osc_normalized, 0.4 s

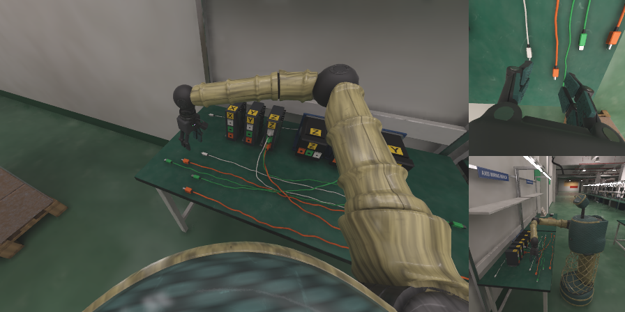R 746 104 145, 9 8 -99, -69 72 0, 60. Base. Head -8 47. Camera 129 -11 680, 68 -9 -73, -14 -99 0

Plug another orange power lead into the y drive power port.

[0.031, 0.278, -0.425, 0.015, -0.022, 0.376, -0.07, 0.000, 0.000, 0.000, 0.000, 0.000]
